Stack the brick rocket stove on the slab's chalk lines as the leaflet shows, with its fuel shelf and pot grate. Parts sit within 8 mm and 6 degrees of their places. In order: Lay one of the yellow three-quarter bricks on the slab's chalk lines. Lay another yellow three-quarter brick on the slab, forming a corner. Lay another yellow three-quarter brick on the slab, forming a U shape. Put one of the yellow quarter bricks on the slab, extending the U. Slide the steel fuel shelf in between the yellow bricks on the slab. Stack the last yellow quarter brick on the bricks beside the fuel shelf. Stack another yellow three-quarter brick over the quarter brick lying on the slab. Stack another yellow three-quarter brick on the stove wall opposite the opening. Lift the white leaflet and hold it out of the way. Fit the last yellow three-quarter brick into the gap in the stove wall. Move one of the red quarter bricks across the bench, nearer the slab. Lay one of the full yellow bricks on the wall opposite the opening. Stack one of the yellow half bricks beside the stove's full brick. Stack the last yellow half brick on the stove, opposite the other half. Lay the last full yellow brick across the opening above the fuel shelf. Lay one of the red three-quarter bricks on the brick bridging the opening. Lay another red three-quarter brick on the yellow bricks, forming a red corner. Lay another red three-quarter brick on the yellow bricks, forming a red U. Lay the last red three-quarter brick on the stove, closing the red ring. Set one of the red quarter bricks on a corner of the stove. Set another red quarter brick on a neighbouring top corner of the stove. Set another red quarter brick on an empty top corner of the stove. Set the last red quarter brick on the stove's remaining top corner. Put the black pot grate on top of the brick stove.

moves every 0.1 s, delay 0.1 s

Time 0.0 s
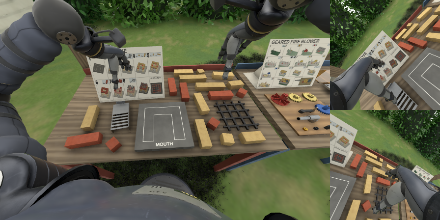C553 R550550334500600500521500598096t515488623i521606624m504606625r487607622l472604602e615524276 L459565340500600500479500402096t515512623i521394624m504394625r487393622l472396602e382549299

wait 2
Li501500500r500511501l500502501
Li502500500m501500500r500542494l502524507
Lm502500500r502564467l506554496
Li502500500r503553448l507562468
Lr502525453l504539454
Lr501504475l502513465
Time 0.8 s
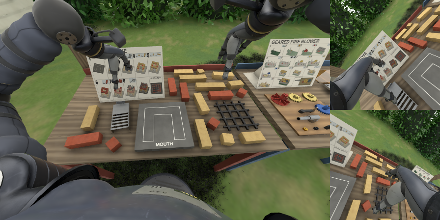C554 R550550334500600500521500598096t515488623i521606624m504606625r487607622l472604602e615524276 L459565340500600500479500402096t515512623i523394624m506394625r489456593l477449599e382549299

Ll501500485
Lr500499497l501500497
Lr500500498l501500498
Ri501500500r500489501l500498501 Ll500500498
Ri502500500m501500500r500458494l502476507
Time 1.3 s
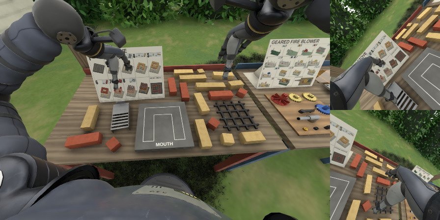C554 R550550334500600500521500598096t515488623i521606624m504606625r487606622l472604602e615524276 L459565340500600500479500402096t515512623i524395624m506394625r490460567l479461563e382549299

Rm502500500r502436467l506446496 Ll500500498
Rm502500500r503448447l507438468
Ri501500500r502476454l504461454
Rr501496475l502487462 Ll500500499
Rr500500493l500501484
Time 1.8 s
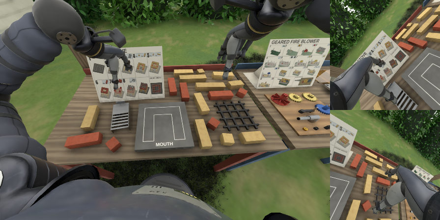C553 R550550334500600500521500598096t515488623i523605624m506606625r490540571l478538570e615524276 L459565340500600500479500402096t515512623i524395624m506394625r490460566l479461560e382549299

Rl501500495
Rr500500498 B500500495
Rl500500498 B500500482
R501500500 L501500500 B500500465
R503500499l500500499 B500500450
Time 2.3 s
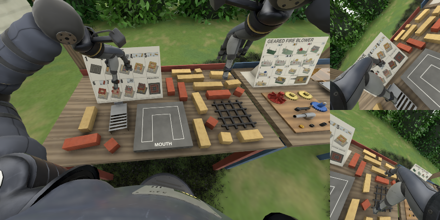C554 R550550334500600500521500598096t515488623i524605624m506606625r490540566l479539560e615524277 L460565340500600500479500402096t515512623i524395624m506394625r490460566l478461560e381549297

L503499500 B500500440
B500500434
B500500435
B500500441
B500500452
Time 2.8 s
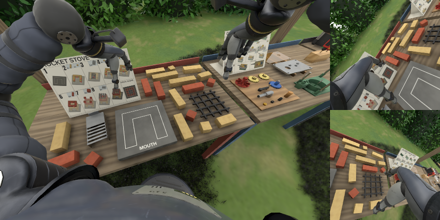C554 R550550334500600500521500598096t515488623i524605624m506606625r490540566l478539560e614524278 L460565340500600500479500402096t515512623i524395624m506394625r490460566l478461560e380549297

B500500466
B500500482
R498500500 B505500495
R497500501 L498501499 B516500501
B531500502
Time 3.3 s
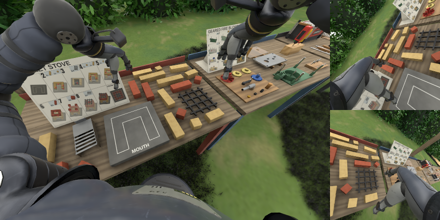C553 R550549334500600500521500598096t515488623i524605624m506606625r490540566l478539560e615524276 L460565340500600500479500402096t515512623i524395624m506394625r490460566l478461560e382549300

L501502505 B544500501
B553500500
B555500500
B550500500
R499498497 B541500500
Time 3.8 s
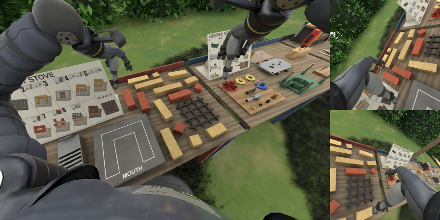C554 R550550334500600500521500598096t515488623i524605624m506606625r490540566l478539560e614524272 L459565340500600500479500402096t515512623i524395624m506394625r490460566l478461560e381549295

B529500500
B514500500
B503500504
B499500513
B499500525
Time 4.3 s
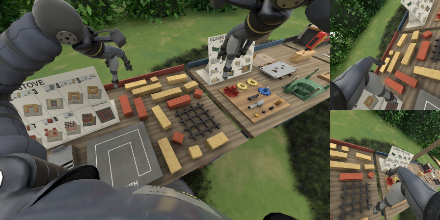C554 R550550334500600500521500598096t515488623i524605624m506606625r490540566l478539560e615524275 L460565340500600500479500402096t515512623i524395624m506394625r490460566l478461560e382549300

L498501501 B499500536
B500500546
R498500501 B500500555
L499499499 B500500562
B500500568
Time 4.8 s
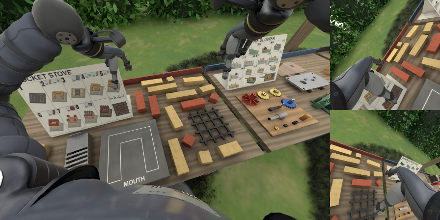C554 R549550335500600500521500598096t515488623i524605624m506606625r490540566l478539560e616524273 L459565340500600500479500402096t515512623i524395624m506394625r490460566l478461560e384549301

L499500499 B500500572
B500500575
B500500577
B500500577
B500500574
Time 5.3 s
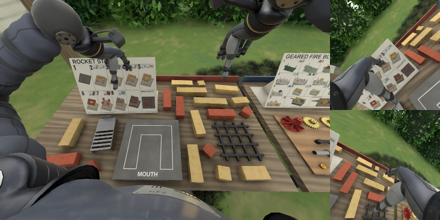C554 R549550335500600500521500598096t515488623i524605624m506606625r490540566l478539560e616524272 L459565340500600500479500402096t515512623i524395624m506394625r490460566l478461560e384549302

B500500570
B500500566
B500500559
B500500551
B500500542
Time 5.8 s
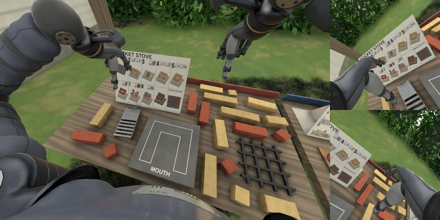C554 R549550335500600500521500598096t515488623i524605624m506606625r490540566l478539560e615524276 L459565340500600500479500402096t515512623i524395624m506394625r490460566l478461560e382549298

B500500532
B500500521
R502500499 L502499500 B500500510
hold
L502500500
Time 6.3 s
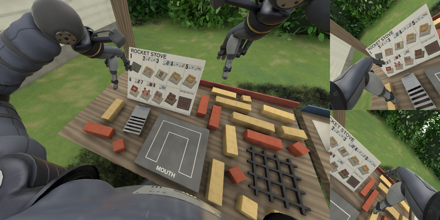C554 R550549334500600500521500598096t515488623i524605624m506606625r490540566l478539560e615524276 L459565340500600500479500402096t515512623i524395624m506394625r490460566l478461560e382549299

hold
R500500500
L499500500
hold
hold
hold
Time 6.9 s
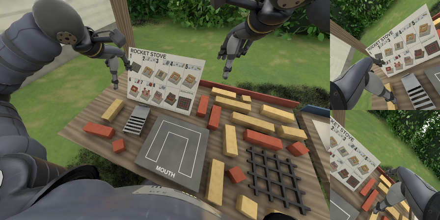C553 R550550334500600500521500598096t515488623i524605624m506606625r490540566l478539560e615524276 L459565340500600500479500402096t515512623i524395624m506394625r490460566l478461560e382549299

hold
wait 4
R506503500t500502501i500497501m500498500 L506501498500502500500t500498501i500503501m500502500
R514506501500501500500t500510501i500487501m500490500 L513503496500505500500t500490501i500513501m500510500
R527511501500502500500t500511501i500485501m500488500 L525507492500509500500t500489501i500515501m500512500
R538517502500503500500t500514501i500488500m500488500 L536510489500514500500t500486501i500512500m500512500
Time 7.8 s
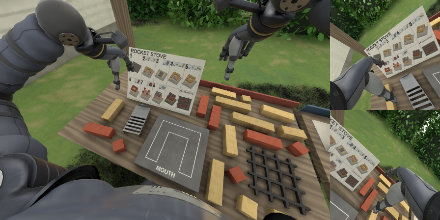C553 R553551335500600500522500598096t515491624i524601626m506603625r490540566l478539560e617525274 L462566339500600500476500403096t515509624i524399626m506397625r490460566l478461560e383550300

R549523503500504500500t500510500i500497500m500489500 L546513485500518500500t500494500i500498499m500501500
R557527503500504500500t500505500i500497500m500495500 L554516483500521500500t500487501i500504500m500506500r500499499l501499499
R559529503500504500500t500501500i500501500m501500500e525521463 L557518482500522500500t500497500i500503500m500503500r500499500l501500500
R559531503500505500500t500508500i500495500m500497500r500501499l501500499e521518463 L558519481500522500500t500498500i500505500m500505500
R559531503500505500500t500502500i500498500m500498500r500501500l501500500 L557520482500522499500t500496500i500503500m500503500
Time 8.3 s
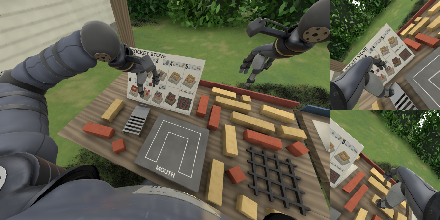C554 R579564336500600500528500596070t515504624i524589626m506590625r490540566l478539560e630536259 L488574331499600500444499417067t515492625i524411625m506409625r490460565l479461559e398554314

R558532503500505500500t500509500i500496500m500495500r500500499l500500499 L556521482500522499500t501480498i499510500m500510499r500500498l500500498e542512521
R557533503501505500500t500498500i500501500m500499500r500500501l500500501 L556522482500522500500t500497500i500503500m500502500r500501500l500500499e543512519
R556534503501504500500i500501500 L556523482500522500500t500506500i500498500r500500501l500499500e547514515
R556535503500504499500m500501500 L556524482500522499500l500500501e546516511
R556535503500504499500 L556524482500522499500
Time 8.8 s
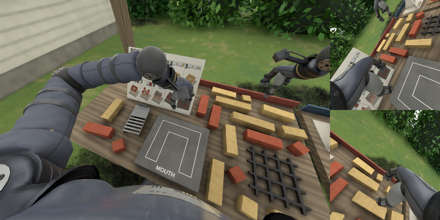C554 R612582338499600500537500593063t515509625i524587626m506586625r490540566l479539560e637546242 L519585321499600500415499448056t515487625i523417625m506414625r490460565l479461559e423560326

R555536503500504500500t500499500 L555526483500522499500
R554537503501505500500 L555526483500521499500
R553538503501505500500 L554527483500521499500
R551537503500504500500 L554527484500521499500
R544533503500503499500e499504507 L553529484500521499500
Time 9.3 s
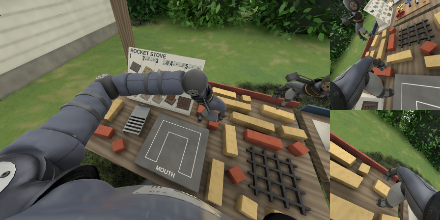C553 R642602339499600500544500590065t515507625i524587626m506587625r490540566l479539560e638552237 L550600310499600500401499487066t515494625i524413625m506413625r490460566l479461560e450569328

R536527503501503499500 L551528485500520499500e547509488
R525517502 L544524487500517499500e541497490
R514511500500501500500 L535520489500514499500e532487493
R506504500 L523514494500509499500e523488495
L514508498500505499500e514494496
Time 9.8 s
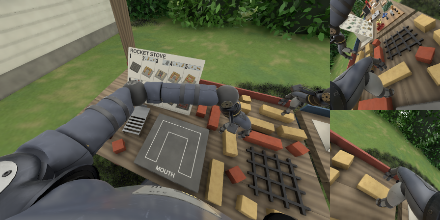C553 R660616340500600500548500588065t515507625i524587626m506587625r490540566l479539560e637554240 L576614302499600500403499523066t515494625i524413625m506413625r490460566l479461560e475570322

L506503500e506498498
L501500500e501502499
R500500500 L499500501501500500500e499501500
hold
hold
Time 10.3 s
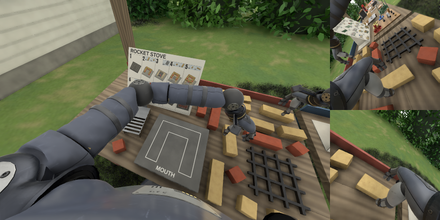C553 R661616340500600500548500588065t515507625i524587626m506587625r490540566l479539560e637554240 L580616301500600500404500527066t515494625i524413625m506413625r490460566l479461560e479569321

L499505501
L498512501
L498518501
L499520500t500498500i500504500m500504500
L500517500t500490500i500512500m500512500
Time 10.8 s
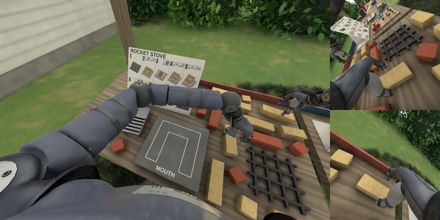C553 R661616340500600500548500588065t515507625i524587626m506587625r490540566l479539560e637554240 L579621301500600500404499528066t515494625i524413625m506413625r490460566l479461560e478571320

L500514500
L500509500t500490500i500512500m500512500
Lt500491500i500499500m501500500
L499502500t500501500i500501500m500501500
Lt501485497i499508498m500508497r500500498l500500499
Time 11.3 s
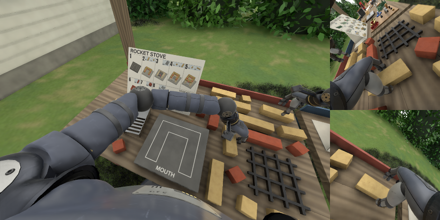C553 R661616340500600500548500588065t515507625i524587626m506587625r490540566l479539560e637554240 L580627301500600500404500528045t515484625i524424626m506424626r490460566l479461560e478575319

Lt502470491i498519496m499518494r500500497l501500497
Lt504458484i498524493m499523491
Li498523494m499522492r500500497
R499499500 Lt504457484i498525493m500524492r500500497l501500497
hold
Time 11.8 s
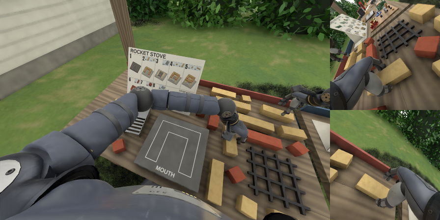C553 R661616340500600500548500588065t515507625i524587626m506587625r490540566l479539560e637554240 L579628301500600500404500528041t515481624i524425625m506425625r490460563l479461557e478575319

Lr500500497
L499496500r500500497l500500498
L499490500t504458484i497524494m498523492l500500498
L498479500t504459485i497523494m498522492r500499497
L495468499t504461486i497521495m498521493l500499498
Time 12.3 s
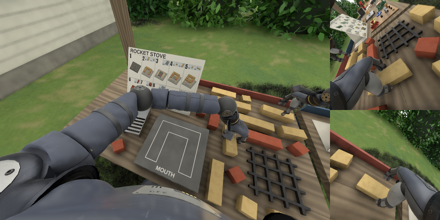C554 R661616340500600500548500588065t515507625i524587626m506587625r490540566l479539560e637554240 L579625301499600500404499527041t515482625i524426625m506425625r491460559l479461553e478574319

L487462497499501500500t504463487m499520493e489479510
L476461494499502500500t504464488i498520495m500519494r499499499e479479513
L462469493500503500500t503465489l500499499e467485514
L449481491500503500500i499519495m500518494r499499499e456494513
L442492490500503500500r500499499l500499500e450499510
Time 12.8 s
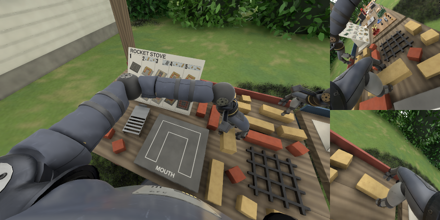C554 R660616340500600500548500588065t515507625i524587626m506587625r490540566l479539560e637554240 L566608299500600500405500530042t516482625i524426625m506426625r490459557l479459551e468566325

L440502489500504500500t502466489r500498499l500499500e447503506
L444508490500504500500e448505502
L453511491499504501500e454506499
L465510493499503501500e467505497
L477507495t503464488e478504497
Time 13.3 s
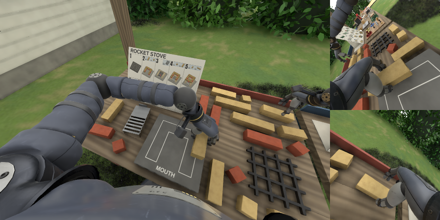C554 R661616340500600500548500588065t515507625i524587626m506587625r490540566l479539560e637554240 L537611294500600500407500537042t516483624i524426625m506426625r490457556l478458551e441567328

L488504498e488502498
L496501499e497501499
Le500499500
hold
hold
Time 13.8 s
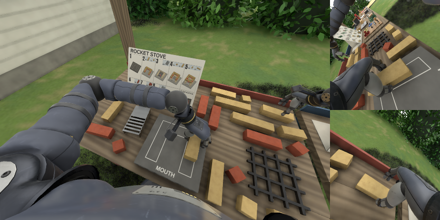C554 R661616340500600500548500588065t515507625i524587626m506587625r490540566l479539560e637554240 L532613293500600500407500537042t516483624i524426625m506426625r490457556l478458551e435569327

R499506499 L500502500500501500500
R499512499500501500500 L501506500
R500517499 L501509500
R500519500t500503500i500497500m500496500 L500510500
R500518500t500511500i500489500m500488500 L500509500
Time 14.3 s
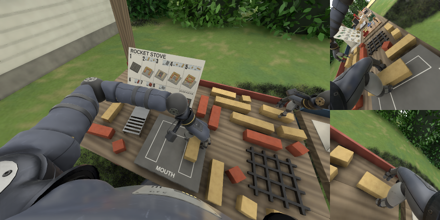C554 R660622340500600500549500587065t515507625i524587626m506587625r490540566l479539560e637556241 L533617293500600500408500538042t516483624i524426625m506426625r490457556l478458551e435571326

R500513500t500511500m500488500 L500509500t502471493i498515497m500514496
R500508499t500511500i500489500m500488500 L500505499t501490499i499505499m500505499
R499504500t500510500m500495500 L499501499t500501500i500499500m500499500
Rt500497500i500497500m500500499 Lt500502500i500498500m500498500
Rt501515497i499492498m500492497r500500498l500500498 Lt500503500i500497500m500497500
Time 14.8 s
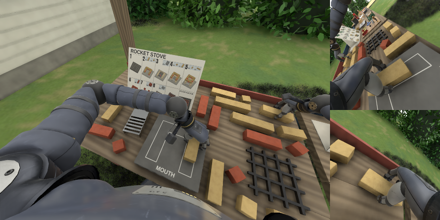C553 R661627340500600500549500587044t515516625i524576626m506576626r490540566l479539560e636558242 L533620293500600500407500538045t516485625i524425625m506424626r490457556l478458551e435573326

Rt503531491i498484496m499483494r500500497 Lt500503500i500496500m500496500
R500501499t505545483i498478493m499478492l501500497 Lt500509500i500490500m500490500r500502503l500502504
Rt505543484i498478494r500500497l501501497 L500500500t500506500i500493500m500493500r500501503l500501503
Rt505544483i498476493m499477492r500500497 Lr500502506l501502506
R500499500i498476494r500500497l501500498 L500499500t499500500r500501503l501500503
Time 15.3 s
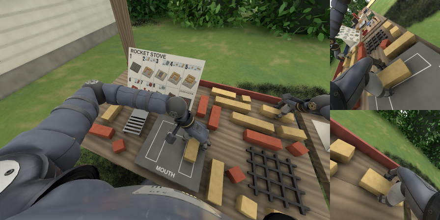C553 R661628340500600500549500587041t515518624i523574625m506575625r490540563l479540557e636558242 L533620293500600500407500538062t515492625i524415625m506415626r490458559l478460554e435573326

R500494500r500500497l500500498 L500494500l500500503
R499486499 L499487500t500499500r500500502l500500502
R497473500t504542484r500501497l500500498 L494479502
R491463499t503540486i498478494m500479493l500501498 L487473505t500502500i500497500m500497500r500500502
R480458497t503538487i498479494m500480493r500501497l500501498 L476472511r500500502l501500501
